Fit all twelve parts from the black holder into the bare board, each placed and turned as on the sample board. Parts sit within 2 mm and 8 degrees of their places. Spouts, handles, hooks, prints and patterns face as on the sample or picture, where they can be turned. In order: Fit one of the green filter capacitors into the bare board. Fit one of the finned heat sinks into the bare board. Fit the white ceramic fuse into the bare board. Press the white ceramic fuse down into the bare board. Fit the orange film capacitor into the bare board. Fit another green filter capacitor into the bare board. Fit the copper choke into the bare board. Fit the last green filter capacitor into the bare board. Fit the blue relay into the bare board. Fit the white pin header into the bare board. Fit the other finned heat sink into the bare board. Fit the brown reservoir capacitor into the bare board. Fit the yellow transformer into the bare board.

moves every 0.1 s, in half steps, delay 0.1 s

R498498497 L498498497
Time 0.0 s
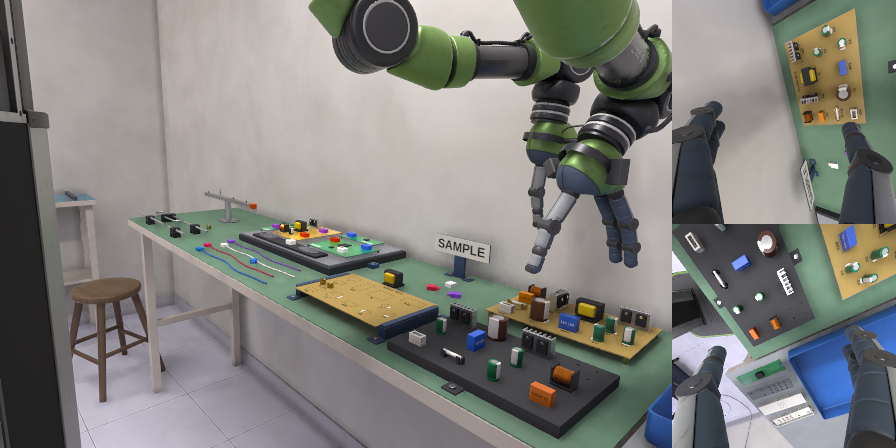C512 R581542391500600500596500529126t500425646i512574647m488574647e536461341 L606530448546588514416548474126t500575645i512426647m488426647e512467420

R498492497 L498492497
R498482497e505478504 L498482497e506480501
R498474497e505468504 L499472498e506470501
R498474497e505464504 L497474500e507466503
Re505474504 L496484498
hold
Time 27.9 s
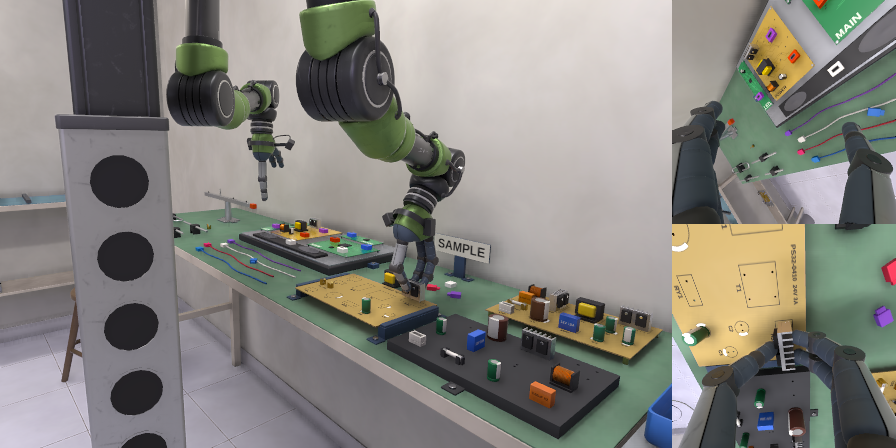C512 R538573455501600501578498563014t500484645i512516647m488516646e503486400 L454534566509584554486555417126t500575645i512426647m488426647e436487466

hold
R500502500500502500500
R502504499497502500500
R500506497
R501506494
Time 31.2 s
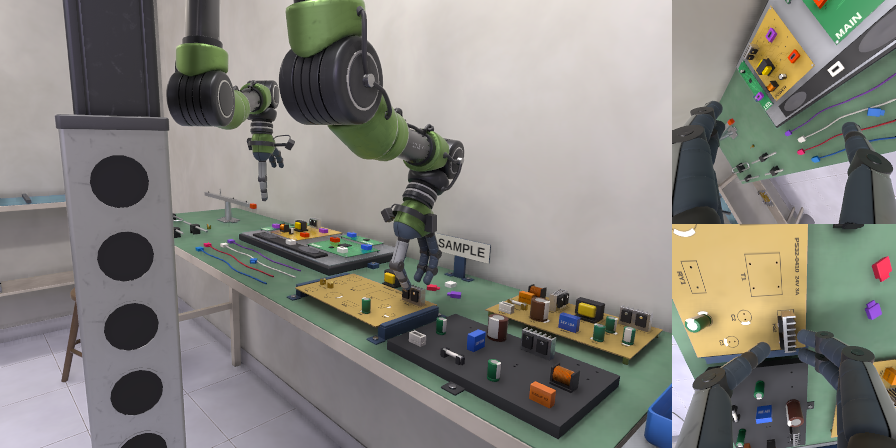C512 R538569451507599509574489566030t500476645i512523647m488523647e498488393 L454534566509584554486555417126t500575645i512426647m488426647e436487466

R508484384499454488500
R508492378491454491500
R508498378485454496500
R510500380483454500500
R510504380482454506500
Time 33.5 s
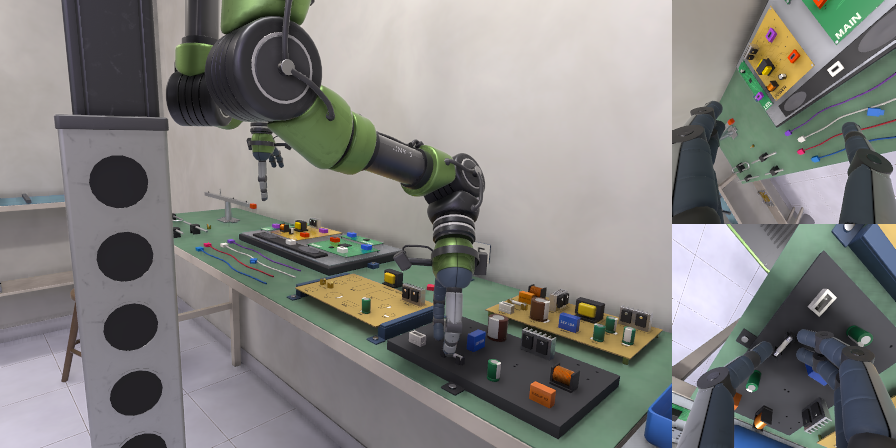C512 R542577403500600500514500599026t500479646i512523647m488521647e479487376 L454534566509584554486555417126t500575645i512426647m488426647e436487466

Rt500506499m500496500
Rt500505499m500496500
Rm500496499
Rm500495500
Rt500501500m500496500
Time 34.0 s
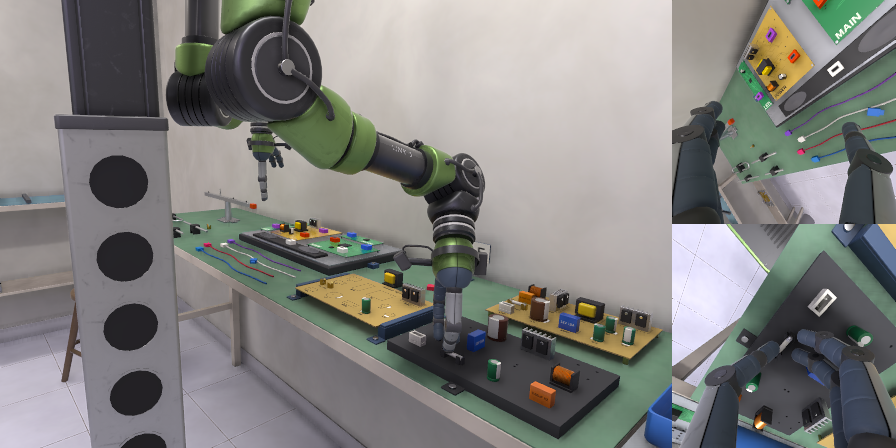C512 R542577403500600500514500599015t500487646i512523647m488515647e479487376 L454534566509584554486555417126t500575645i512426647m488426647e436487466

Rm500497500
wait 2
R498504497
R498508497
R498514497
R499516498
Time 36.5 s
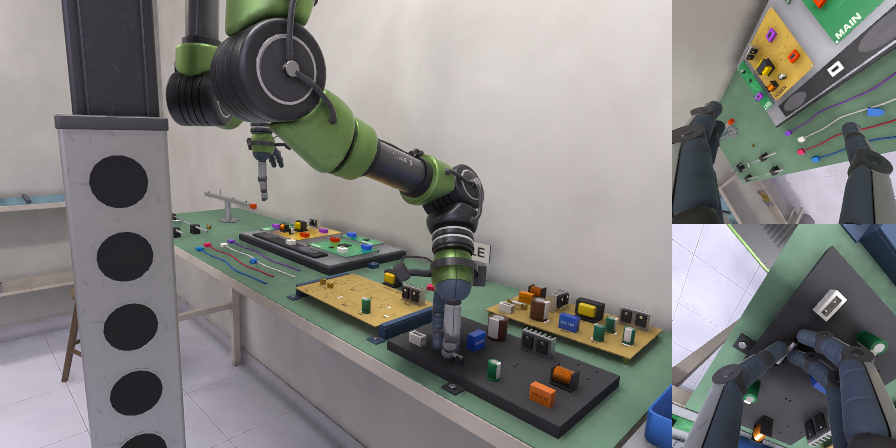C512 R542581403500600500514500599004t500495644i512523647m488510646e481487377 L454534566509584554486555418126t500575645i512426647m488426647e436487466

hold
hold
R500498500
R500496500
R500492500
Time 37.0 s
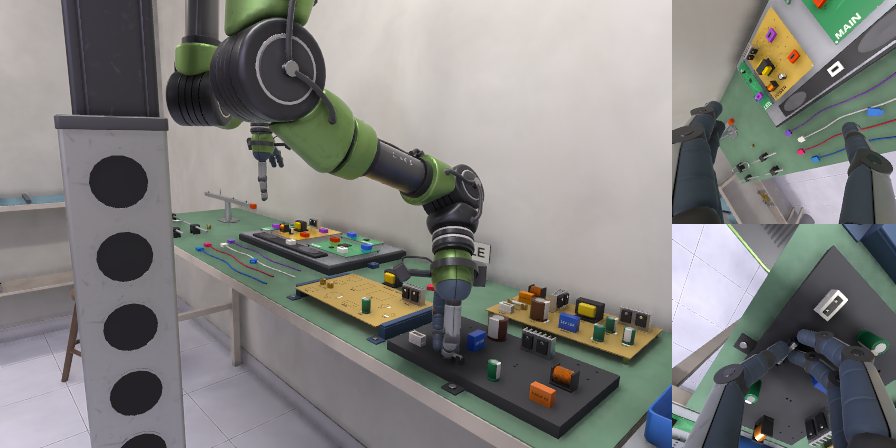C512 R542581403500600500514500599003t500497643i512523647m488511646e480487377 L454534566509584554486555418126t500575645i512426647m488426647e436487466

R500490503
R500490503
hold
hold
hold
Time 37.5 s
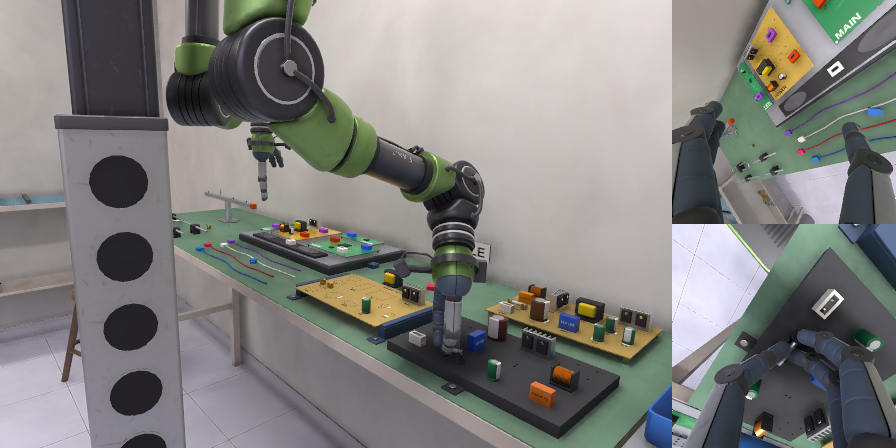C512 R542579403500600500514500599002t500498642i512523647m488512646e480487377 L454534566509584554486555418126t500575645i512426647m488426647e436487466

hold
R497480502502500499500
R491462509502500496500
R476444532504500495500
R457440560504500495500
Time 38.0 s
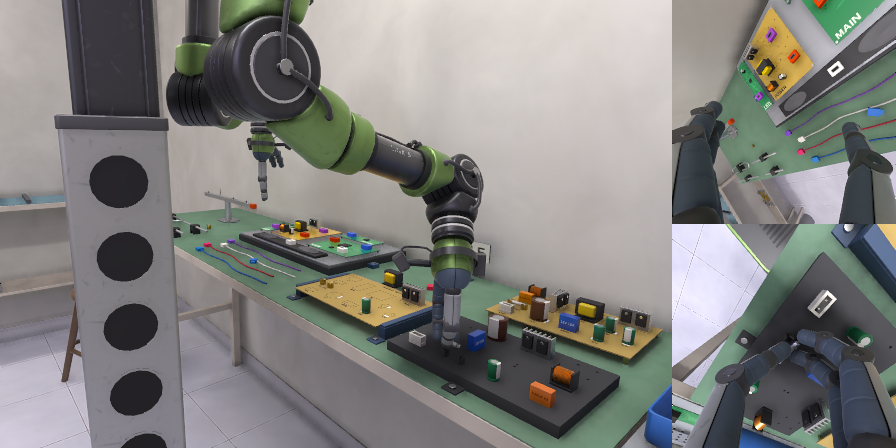C512 R542576404501600500514499599002t500499642i512523647m488513647e479487376 L454534566509584554486555417126t500575645i512426647m488426647e436487466

R438452589505500494500
R427470607508500494500
R419486617509500496500
R418496623510500497500
R418498626513500501500
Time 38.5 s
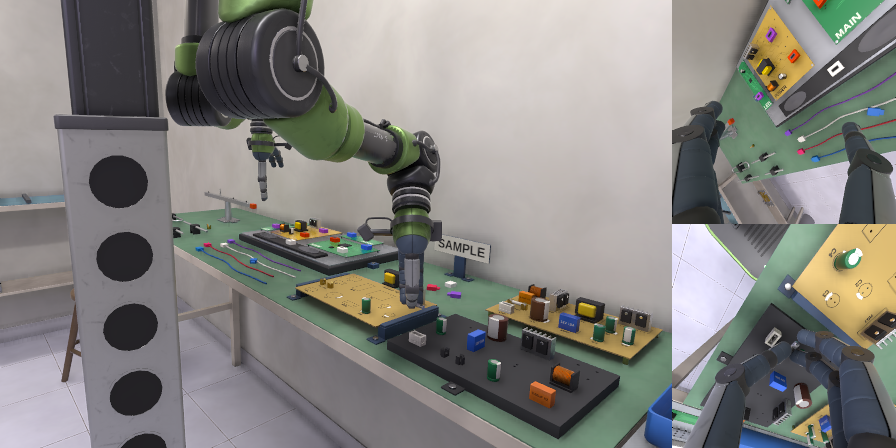C512 R530569422506600504514495599001t500499642i512523647m488513647e480487370 L454534566509584554486555418126t500575645i512426647m488426647e436487466

R417500624513500501500
R415500625512500503500
R415500625511500505500
R416500627509500506500
R418500626506500508500
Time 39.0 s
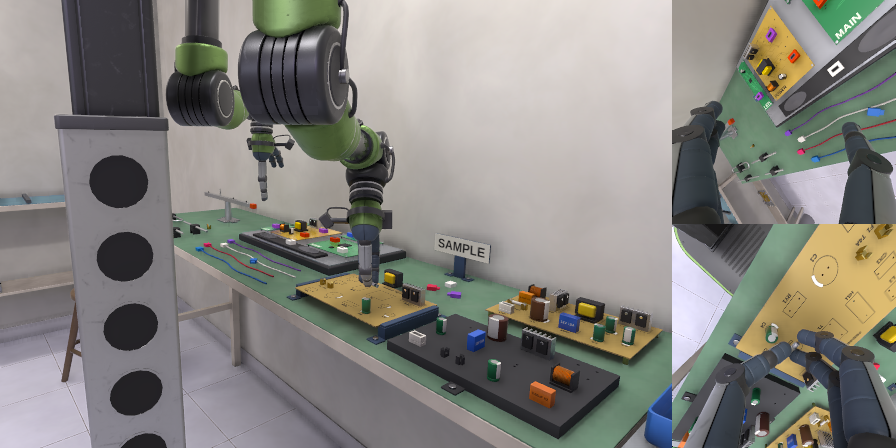C512 R513569447505599511514488598001t500499642i512523647m488513647e489488377 L454534566509584554486555417126t500575645i512426647m488426647e436487466

R419502627500500507500
R419506624496500508500
R429518613487500507500
R440528595482500506500
R460532564481500504500
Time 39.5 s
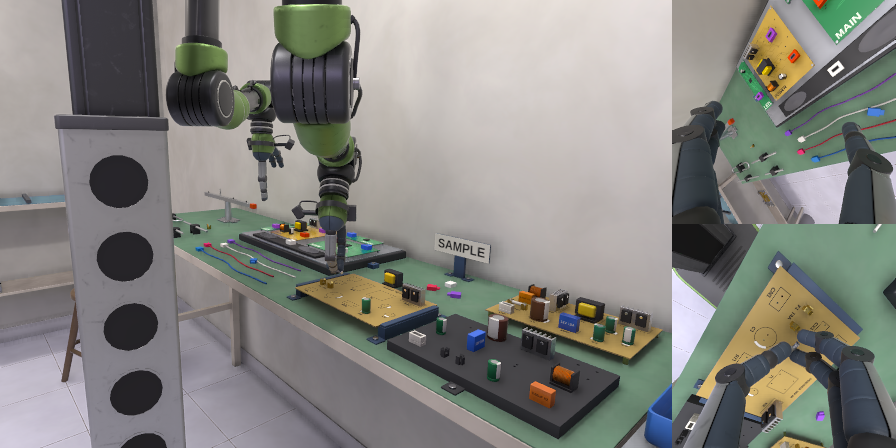C512 R498571472501600509515491599001t500499642i512523647m488513647e492487399 L454534566509584554486555417126t500575645i512426647m488426647e436487466

R476528535487500502500
R489522513491500501500
R496514501
hold
hold
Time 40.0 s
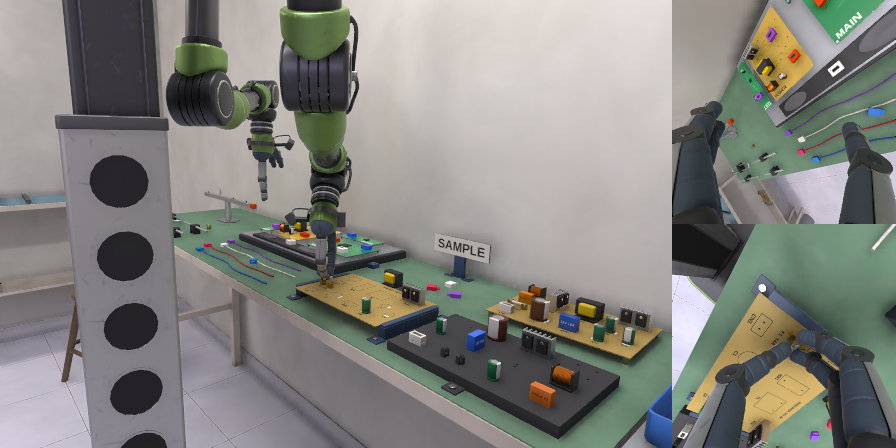C512 R494576478500600500515500599001t500499642i512523647m488513647e493482417 L454534566509584554486555417126t500575645i512426647m488426647e436487466

hold
hold
R498502497500492500500
R495504494500486500500
R495506494500484500500
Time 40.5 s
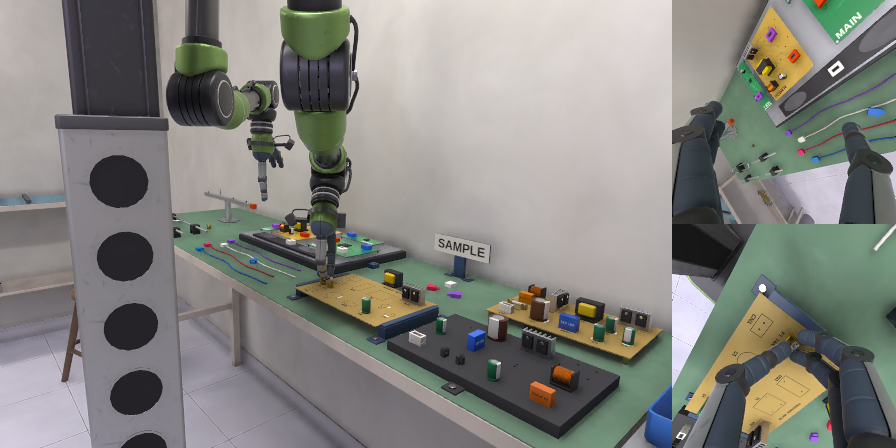C512 R494576478500600500513500599001t500499642i512523647m488513647e493482418 L454534566509584554486555417126t500575645i512426647m488426647e436487466

R496508495
R499508496
R499508498
Rt500496501
Rt500494502
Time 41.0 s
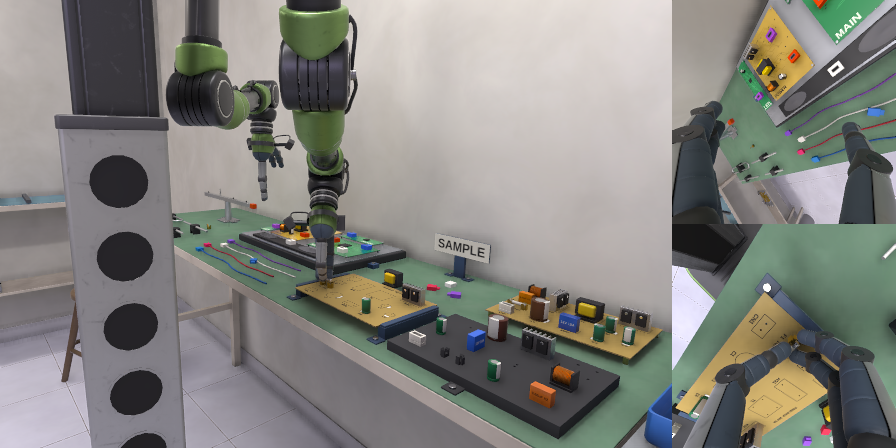C512 R494577478500600500507500600001t500499642i512523647m488512646e492482419 L454534566509584554486555417126t500575645i512426647m488426647e436487466

Rt500494502m500495498
hold
Rt500501500
Rt500503499
Rt500502500m500499500
Rt500499500m500499500
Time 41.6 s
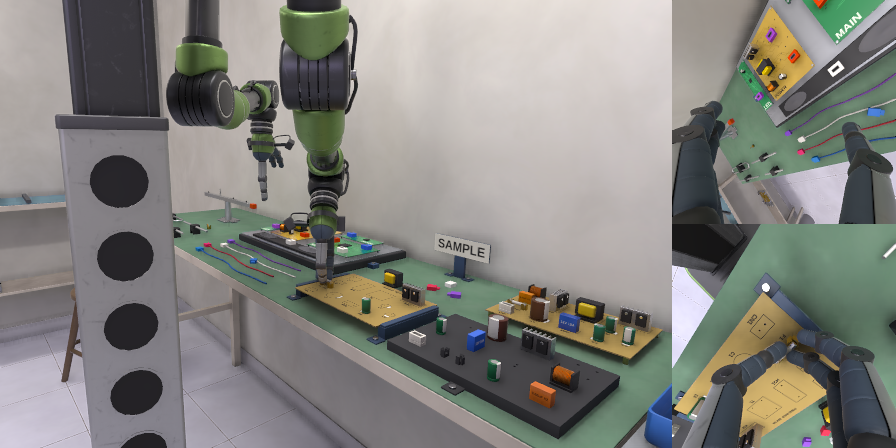C512 R494578478500600500507500600004t500495643i512523647m488510645e492482419 L454534566509584554486555417126t500575645i512426647m488426647e436487466

R498498497t500497500i500502500m500501500
R498496497t500495500i500503500m500503500
R498490497t500495501i500505500m500504500
R498482497t500487501i500508500m500511500
R501476502t500487502i500505500m500513501
R506474515t500489501i500500499m500509501
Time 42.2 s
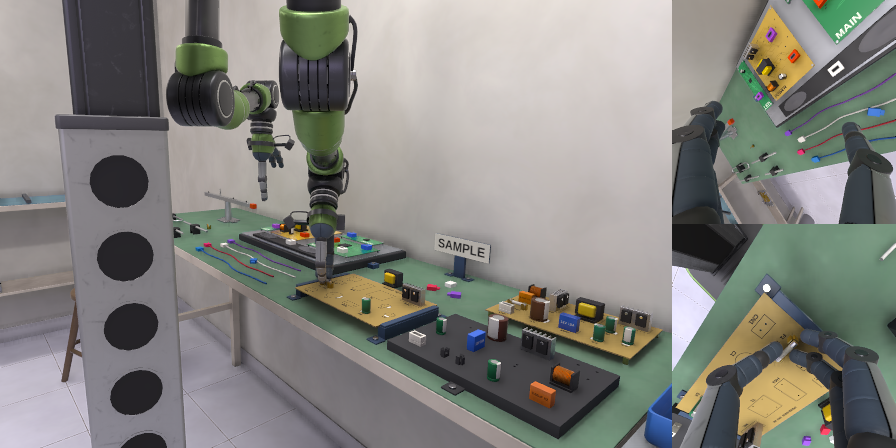C512 R493577478500600500507500600016t500488644i512528647m488514645e492482418 L454534566509584554486555417126t500575645i512426647m488426647e436487466

R511480526t500494501i500496500
R514490537i500494500
R512502531t500498500i500495500
R507510520i500496500
R503514508
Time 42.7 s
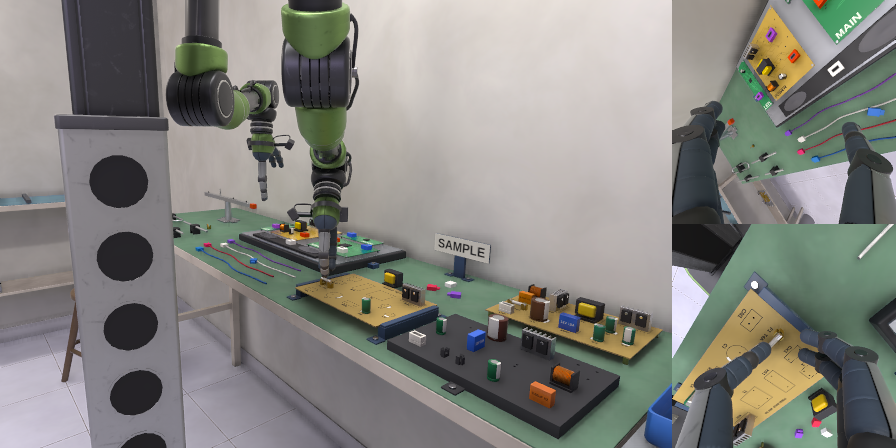C512 R495574483500600500507500600030t500477646i512525647m488523646e493480423 L454534566509584554486555417126t500575645i512426647m488426647e436487466

R500516500
R500522497
R500528497
R499532498
R499530498
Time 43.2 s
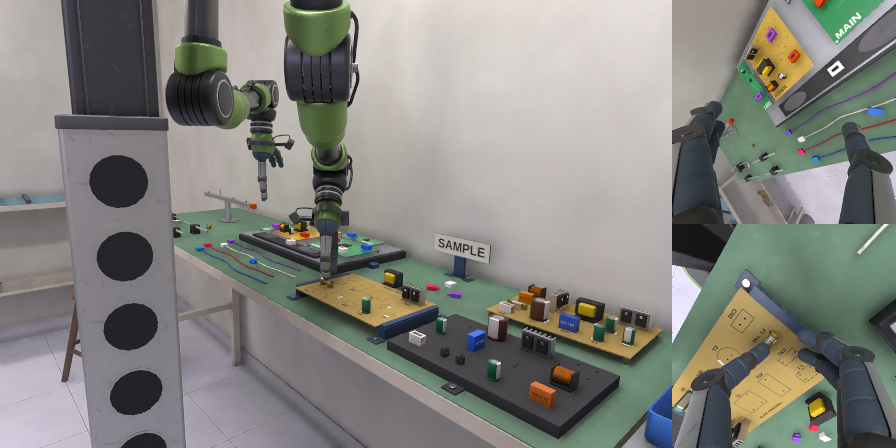C512 R496576484500600499507501600030t500476645i512523647m488523646e493478427 L454534566509584554486555418126t500575645i512426647m488426647e436487466

R500518497t500500502
R500504497
R500496497t500500503
hold
hold
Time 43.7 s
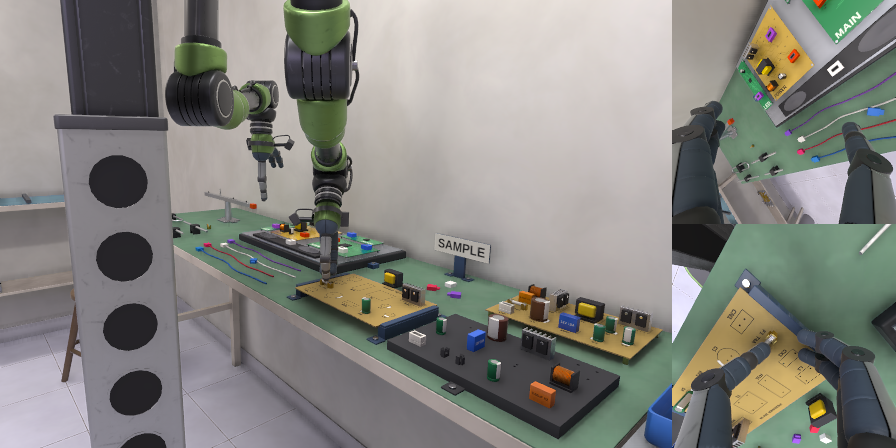C512 R496576484500600498507502600029t500476645i512523647m488523646e493477428 L454534566509584554486555417126t500575645i512426647m488426647e436487466

Rt500500501
hold
R499502496
hold
R499500496t500504499i500496500m500497500
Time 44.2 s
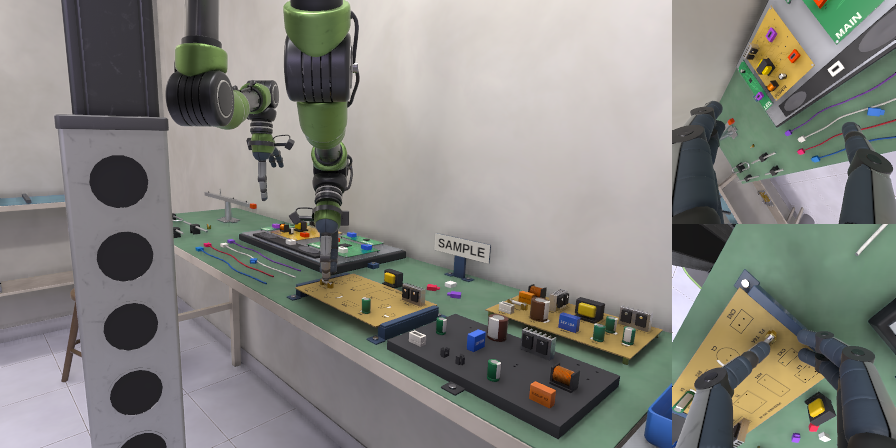C512 R496576484500600500507500600030t500476647i512523647m488523646e493478427 L454534566509584554486555417126t500575645i512426647m488426647e436487466

R501486494504502499500t500506498i500498499m500499500
R505470486510504500500t500509497i500495499m500496499
R522458459516510498500t500510496i500494498m500494498
R542456425520516498500
R561468397520520498500t500497502i500501501m500501501
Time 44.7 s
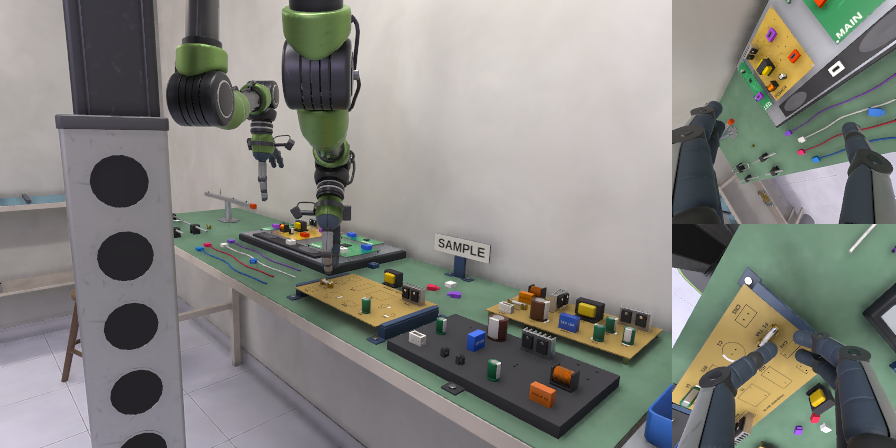C512 R498572482500600505510495599015t500486643i512517645m488518645e493481419 L454534567509584554486555417126t500575645i512426647m488426647e436487466

R570480381518524497500t500493503m500502502
R575490375512526496500
R577496374506528495500
R578498375502528496500
R575500375498526497500
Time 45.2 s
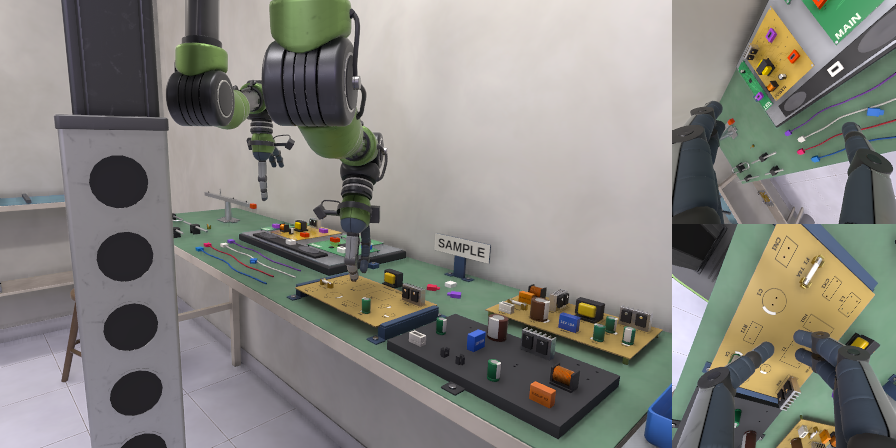C512 R512568459504599514526485595022t500480645i512519647m488519647e492488390 L454534566509584554486555417126t500575645i512426647m488426647e436487466

R575500375496526498500
R577500374495526496500
R578500375495528496500
R578500375493528497500
R577500378492528499500
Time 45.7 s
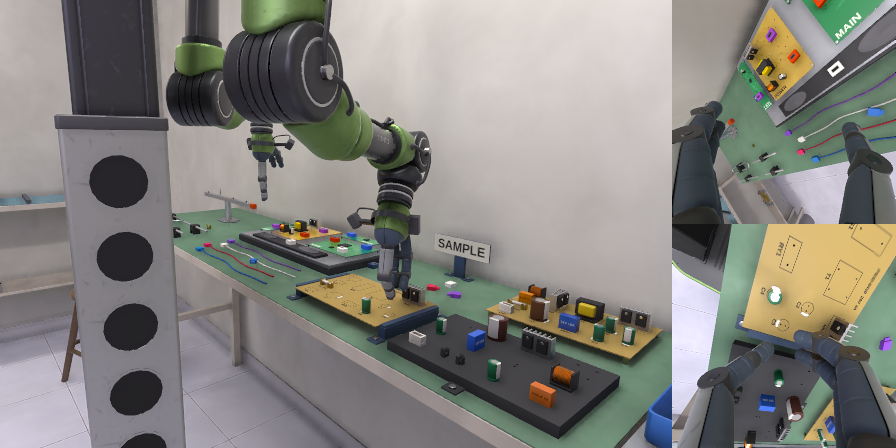C512 R528568434507599511543487589022t500480646i512519647m488519647e486488376 L454534566509584554486555417126t500575645i512426647m488426647e436487466

R576500376490528500500
R579500377490528503500
R579500377490526503500
R581500376491526504500
R581500376492526506500
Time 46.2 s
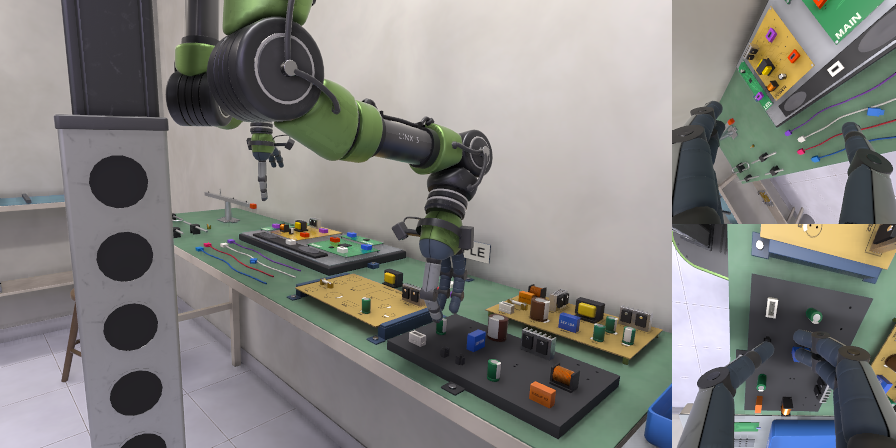C512 R543568410507600505559492580022t500480646i512519647m488519647e480487376 L454534566509584554486555417126t500575645i512426647m488426647e436487466

R581500376495528506500
R581504376495528506500
R577508381495526506500
R569516391497524507500
R554522417497518507500
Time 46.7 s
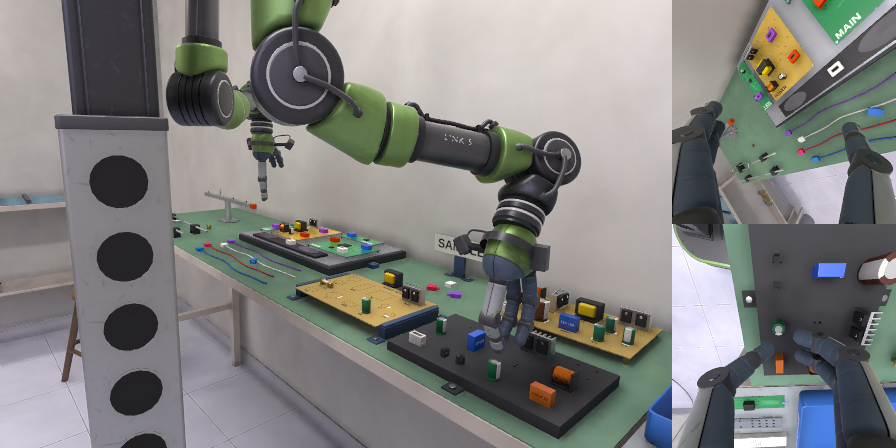C512 R559569386503600501573497568022t500480646i512519647m488519647e487488383 L454534566509584554486555417126t500575645i512426647m488426647e436487466

R538528443498512504500
R519524469
R508518487
R501510494
hold
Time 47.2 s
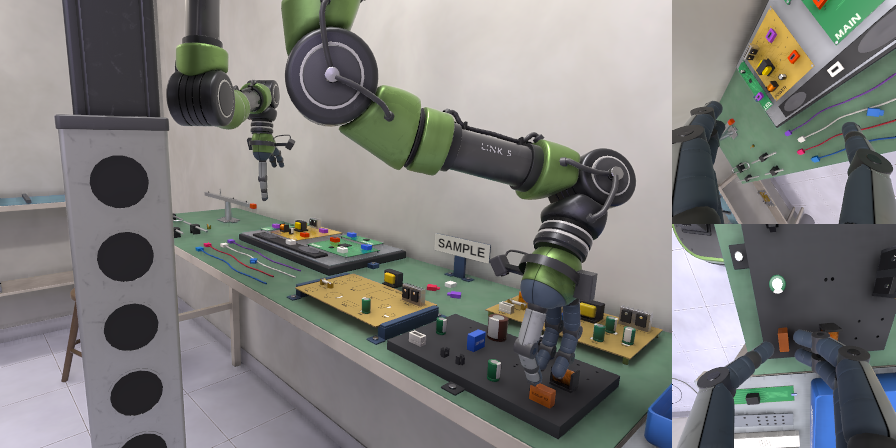C512 R565574377500600500578500563022t500480646i512519647m488519647e498488384 L454534566509584554486555418126t500575645i512426647m488426647e436487466

hold
hold
R500506500
R500514497
R500520497
R499522496
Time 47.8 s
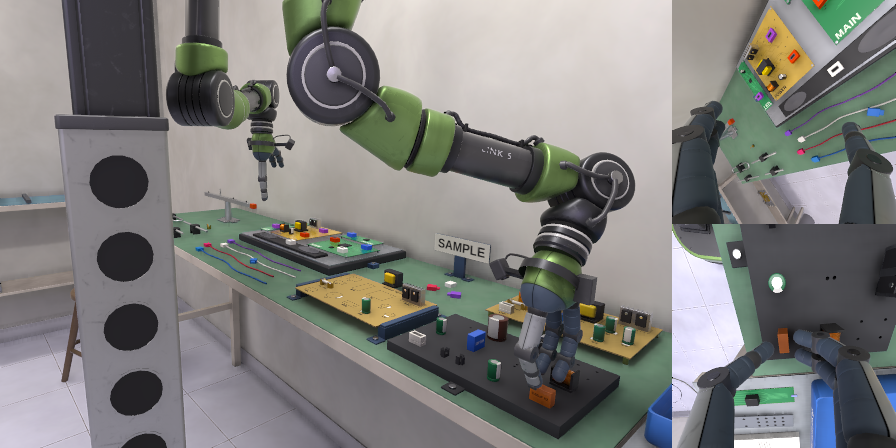C512 R565575377500600500578500563022t500480646i512519647m488519647e498488384 L454534566509584554486555417126t500575645i512426647m488426647e436487466

R500520497
R499516498
hold
R497506500
hold
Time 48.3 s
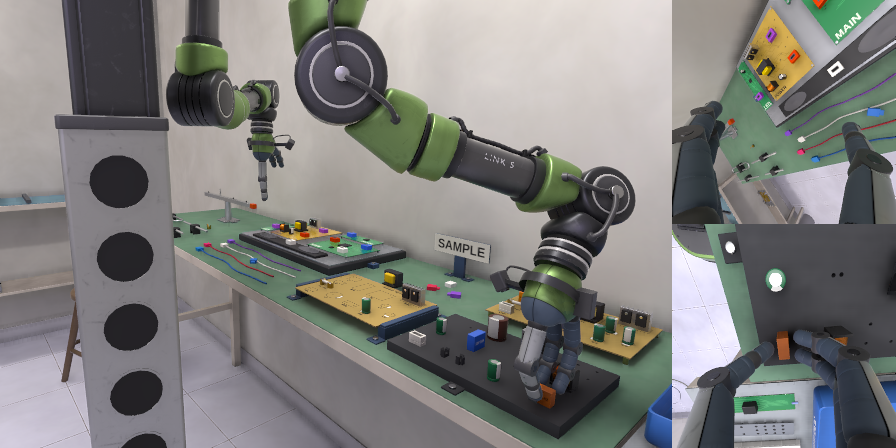C512 R565579376500600500578500563022t500480646i512519647m488519647e500488384 L454534566509584554486555418126t500575645i512426647m488426647e436487466

hold
hold
Rt500504500i500496500m500496500
Rt500505500i500495500m500495500
Rt500505500i500495500m500495500
Rt500505500i500495500m500495500
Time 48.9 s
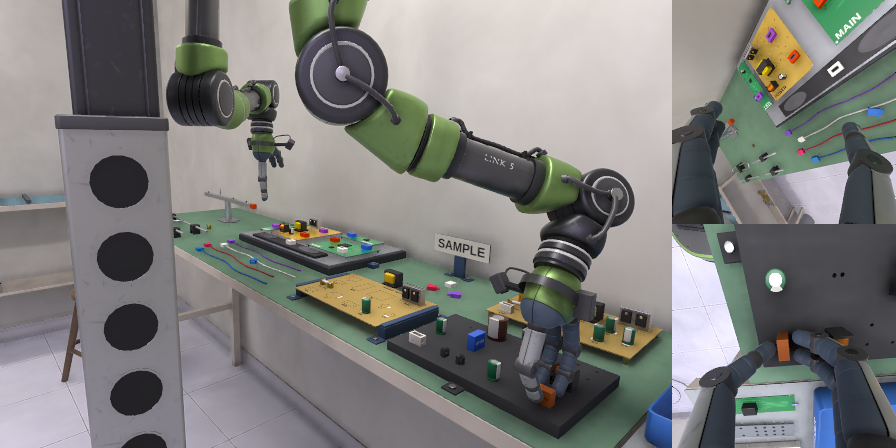C512 R565579376500600500578500563017t500483646i512517647m488517647e501488384 L454534566509584554486555417126t500575645i512426647m488426647e436487466

Rt500505500i500495500m500495500
Rt500505500i500495500m500494500
Rt500502499i500498499m500498499
Rt500505497i500496498m500496498
Rt500509496i500494497m500494497
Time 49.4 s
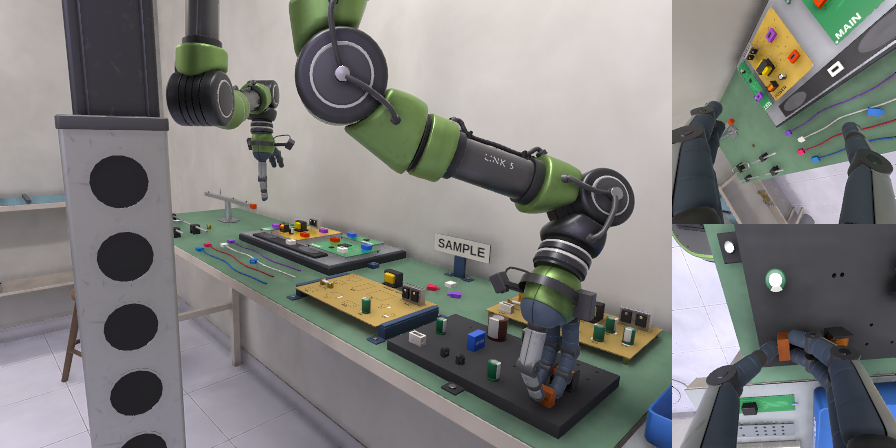C512 R565579376500600500578500563009t500486646i512513647m488513647e501488384 L454534566509584554486555417126t500575645i512426647m488426647e436487466

Rt500509496i500493497
R499496498m500493497
R497488500
R495474504
R485456523500500497500
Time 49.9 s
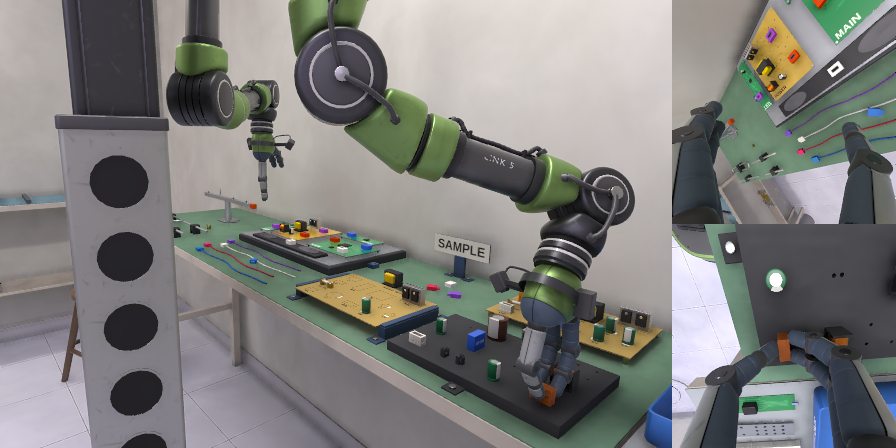C512 R565579376500600500578500563008t500487645i512512647m488512647e500488384 L454534566509584554486555418126t500575645i512426647m488426647e436487466

R469446547501500494500
R451450579501500492500
R434464604503500490500
R427480621505500489500
R422492628507500490500
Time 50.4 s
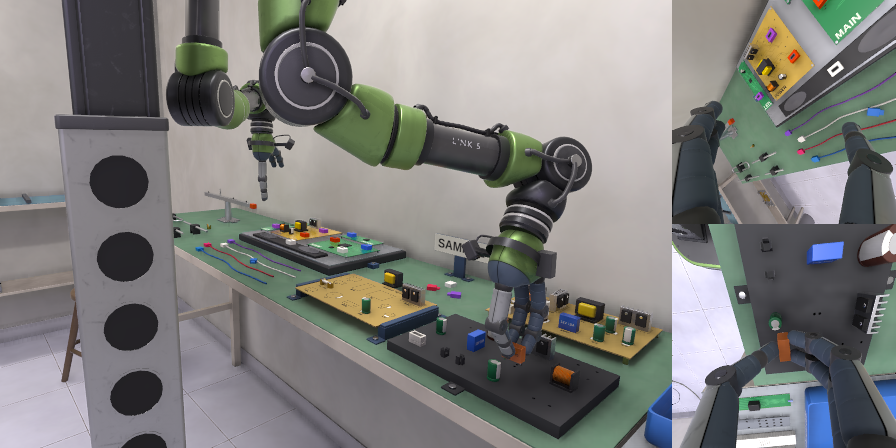C512 R558570389505600500578496563008t500487645i512512647m488512647e490488384 L454534566509584554486555418126t500575645i512426647m488426647e436487466

R421498630510500493500
R420500629511500495500
R423500629510500497500
R423500629510500500500
R421500630510500503500
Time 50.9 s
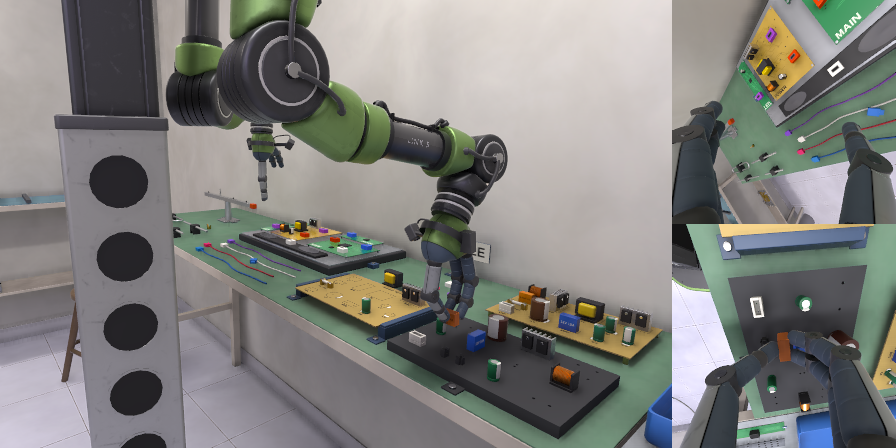C512 R543569415510599505577489562008t500487645i512512647m488512647e482488378 L454534566509584554486555418126t500575645i512426647m488426647e436487466

R421500630508500504500
R423500632505500506500
R424498634503500508500
R424500634501500509500
R424498634500500507500
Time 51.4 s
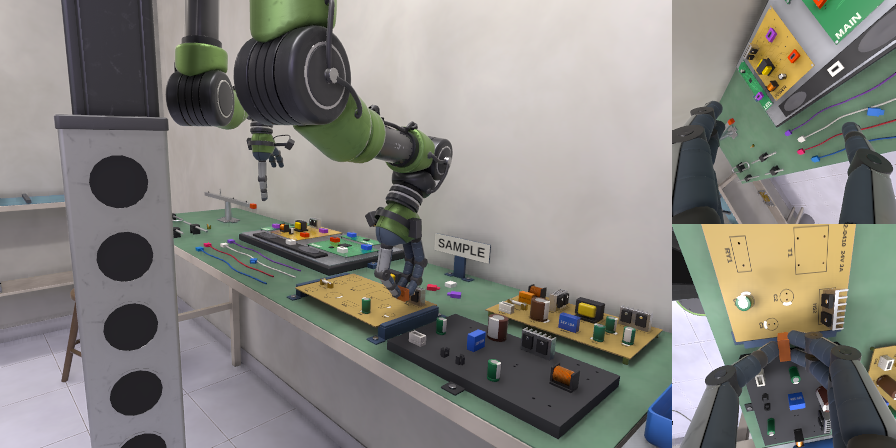C512 R528569441508599508578489562008t500487645i512512647m488512647e488488380 L454534566509584554486555418126t500575645i512426647m488426647e436487466

R424498634499500506500
R421498633498500504500
R421500633498500504500
R423504632497500502500
R430510622497502502500
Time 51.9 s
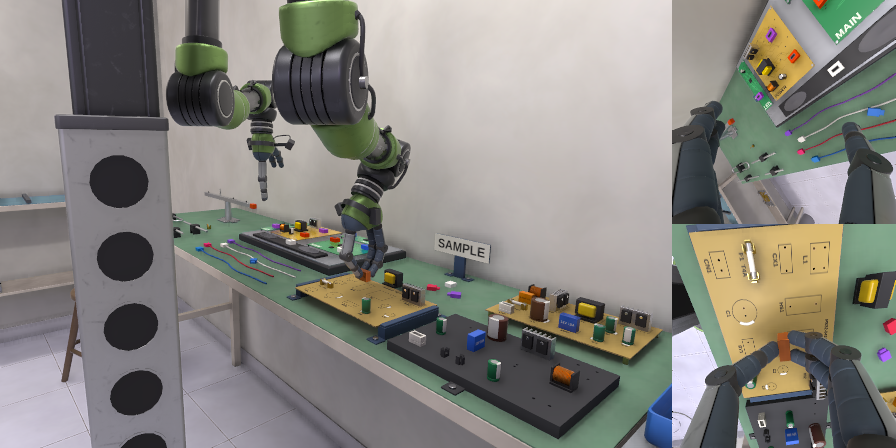C512 R513570467505600506578493563008t500487645i512512647m488512647e495488395 L454534566509584554486555417126t500575645i512426647m488426647e436487466

R439518603497502502500
R457524570
R475524540
R487520517
R496514505
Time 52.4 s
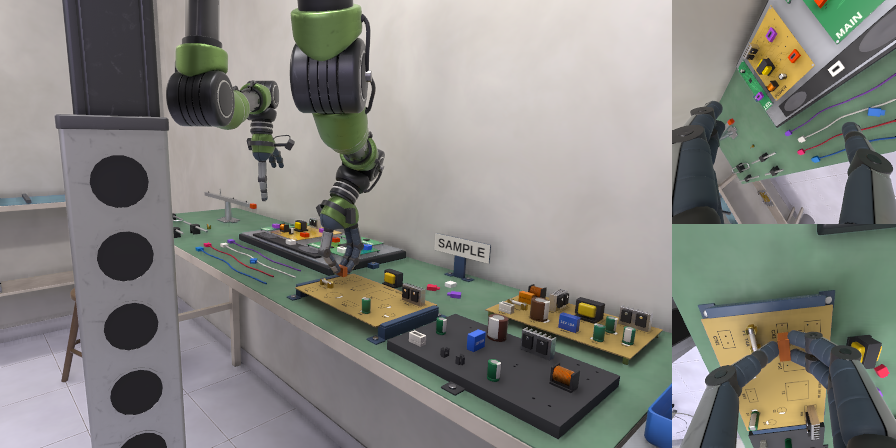C512 R503574484504600503578495562008t500487645i512512647m488512647e498483415 L454534567509584554486555417126t500575645i512426647m488426647e436487466

hold
R500502500500500500500
hold
hold
hold
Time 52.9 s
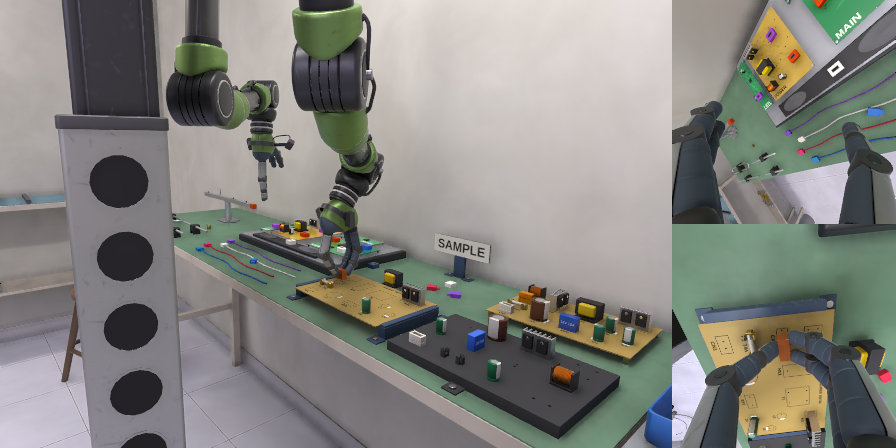C512 R503575485504600503578495562008t500487645i512512647m488512647e498482417 L454534566509584554486555417126t500575645i512426647m488426647e436487466

hold
R499502496
R499506496501498502500
R499508496
R499508496
R499506496
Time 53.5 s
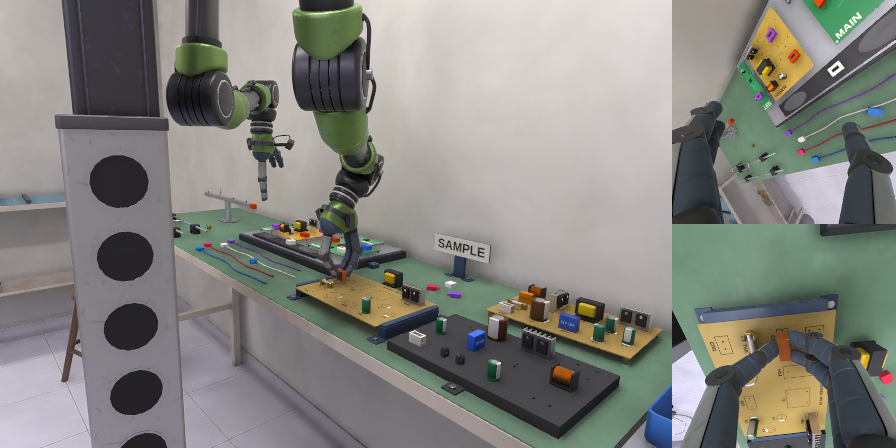C512 R503576484503600504578495563008t500487645i512512647m488512647e498482417 L454534566509584554486555417126t500575645i512426647m488426647e436487466

R500506497
R500506497
R499506498
hold
hold
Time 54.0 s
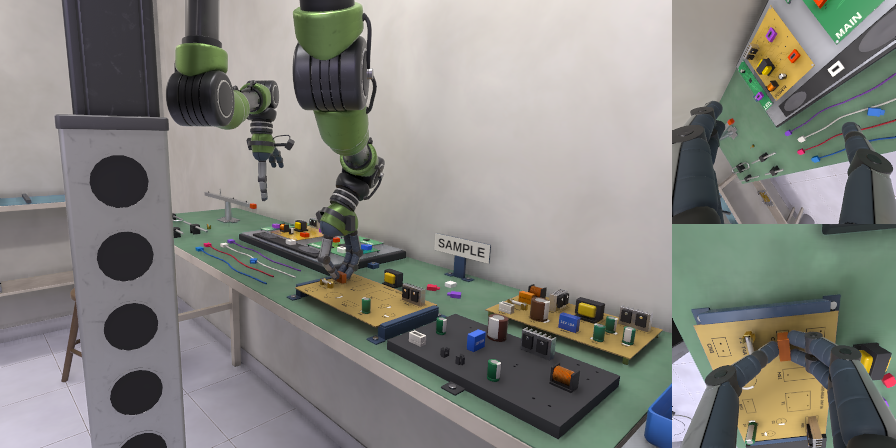C512 R503577484503600504578495563008t500487645i512512647m488512647e498482418 L454534566509584554486555417126t500575645i512426647m488426647e436487466

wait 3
R499500496
hold
hold
Rt500504499i500496499m500496499
Rt500499500i500499500m500499500
Rt500498500i500501500m500501500
Rt500497500i500503500m500503500
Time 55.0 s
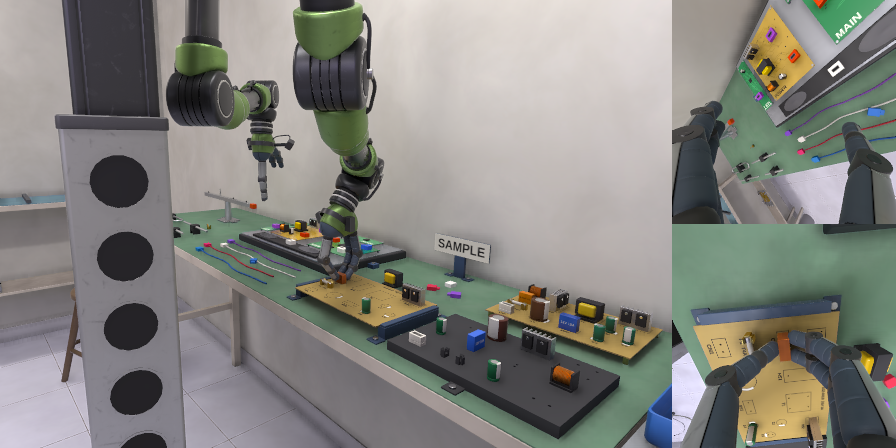C512 R503578484503600504578495563009t500487645i512513647m488513647e498482418 L454534566509584554486555417126t500575645i512426647m488426647e436487466

Rt500497500i500504500m500504500
hold
Rt500498500
hold
Rt500499500
hold
R500498497
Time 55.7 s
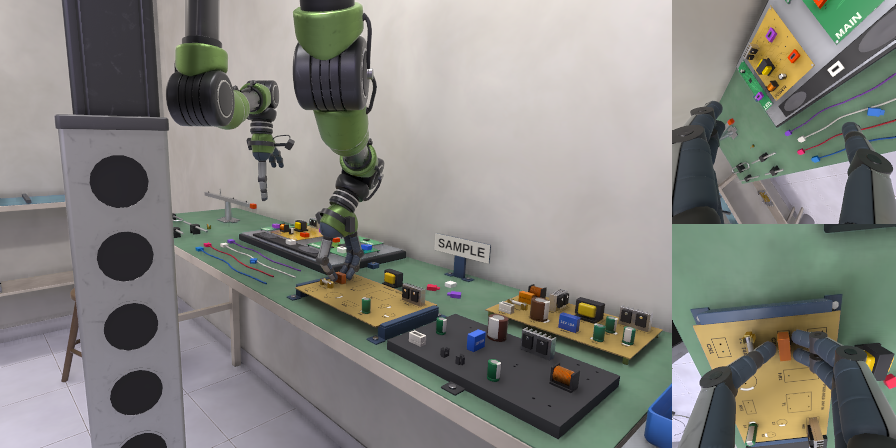C512 R503578484503600504578495563018t500482645i512517647m488517647e498482418 L454534566509584554486555417126t500575645i512426647m488426647e436487466

R500496497
R501488494
R501472492502500499500
R512462472
R530458439504500499500
R548468406
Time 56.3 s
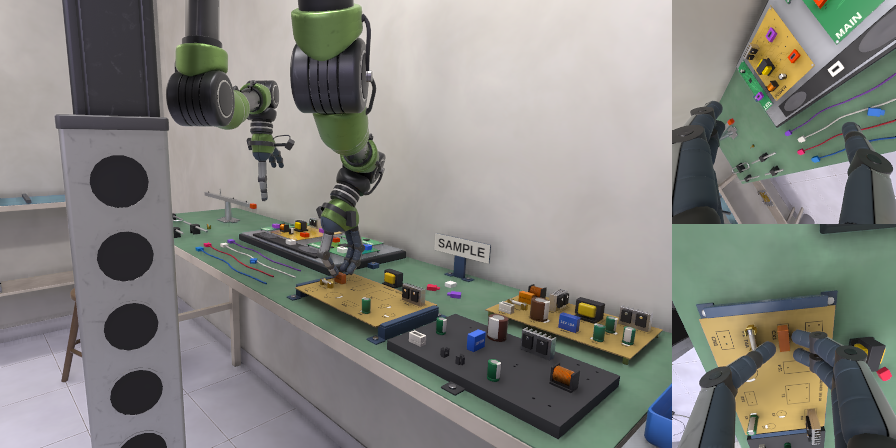C512 R504574482503600504578495563018t500482645i512517647m488517647e498483415 L454534566509584554486555417126t500575645i512426647m488426647e436487466

R561480382504500499500
R565490372
R566496366503500498500
R567498368
R567498368502500496500
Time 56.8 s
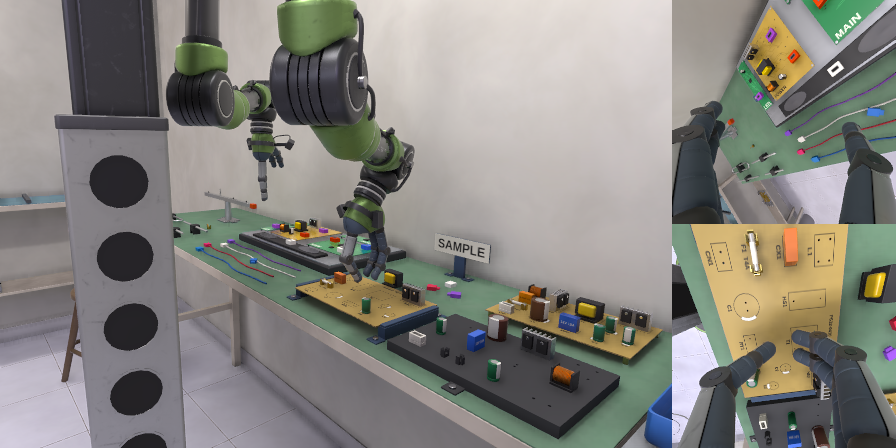C512 R516570459503600507578493563018t500482645i512517647m488517647e495488393 L454534566509584554486555417126t500575645i512426647m488426647e436487466

R567500368501500494500
R566500366501500494500
R566500366500500493500
R567500368498502494500
R567500368495502494500
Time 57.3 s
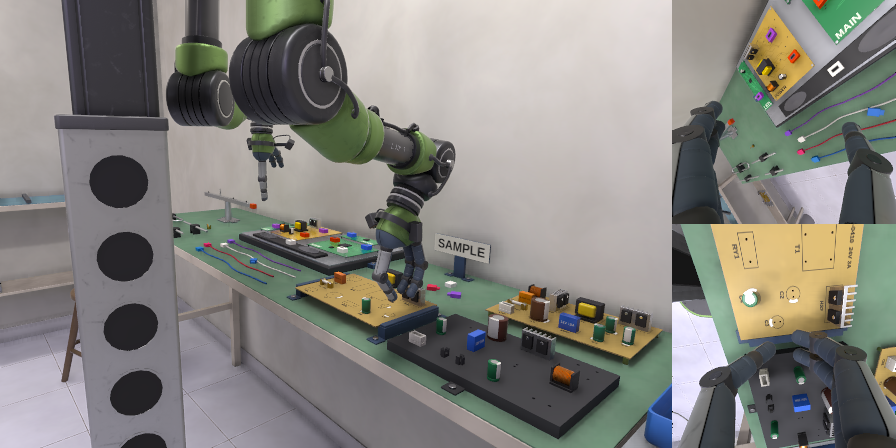C512 R530570434506599509578490562018t500482645i512517647m488517647e486488379 L454534566509584554486555417126t500575645i512426647m488426647e436487466

R567502368494500495500
R569502367492500496500
R570502368490500500500
R570502371490500503500
R567502378489500505500
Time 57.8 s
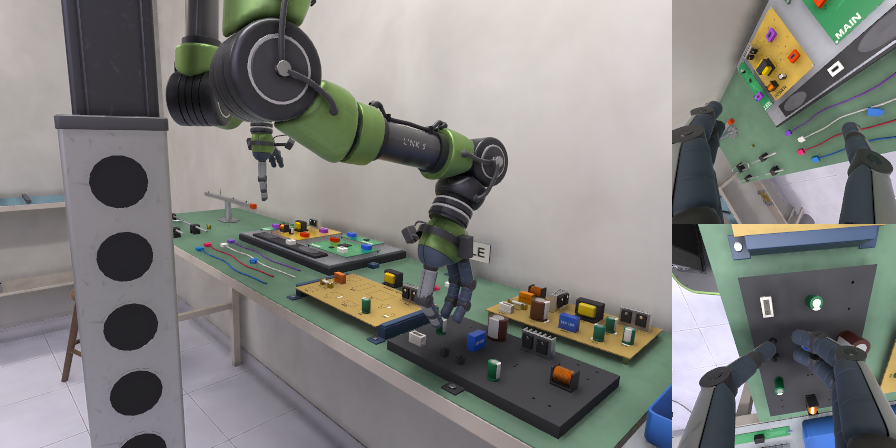C512 R544570408508600506578491562018t500482645i512517647m488517647e480487378 L454534566509584554486555417126t500575645i512426647m488426647e436487466

R559506394490500510500
R544510417493500510500
R530512446494500509500
R516512471
R508510487498500504500
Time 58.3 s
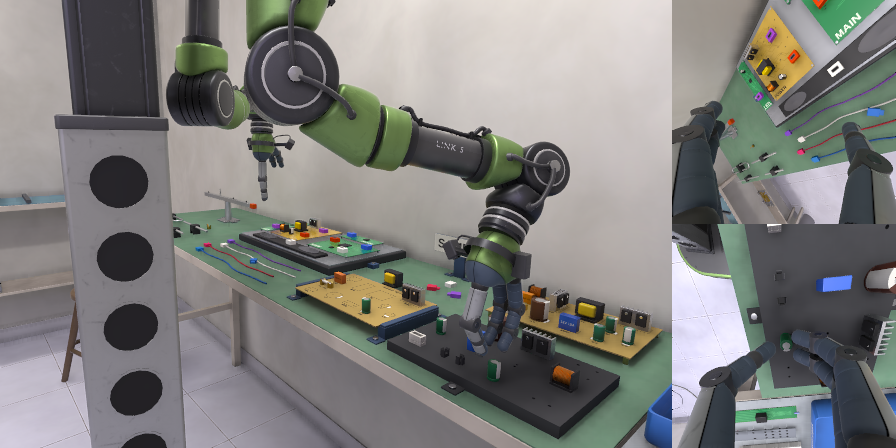C512 R553572390501600501578498562018t500482645i512517647m488517647e486488383 L454534566509584554486555417126t500575645i512426647m488426647e436487466

hold
R500502497498500501500
hold
hold
hold
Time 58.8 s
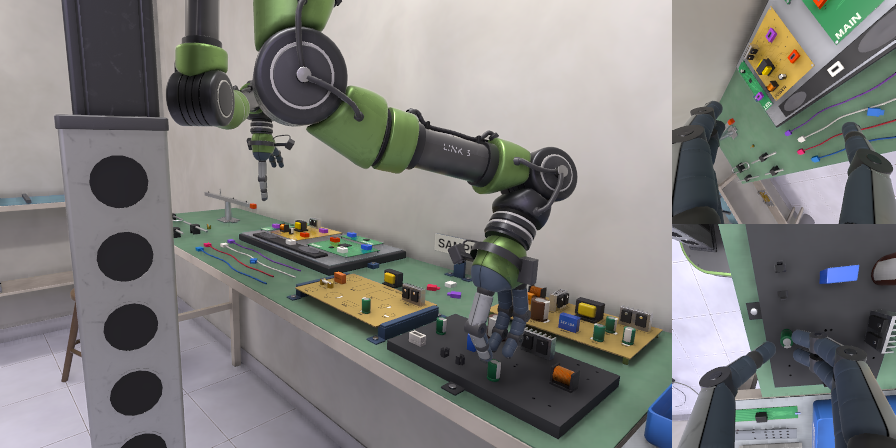C512 R554573389500600500578500562018t500482645i512517647m488517647e488488383 L454534566509584554486555417126t500575645i512426647m488426647e436487466

hold
hold
R498500501
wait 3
R498502501t500497500i500503499m500502499
R497504500
R497508500i500502500m500502500
R499512498
R500516500
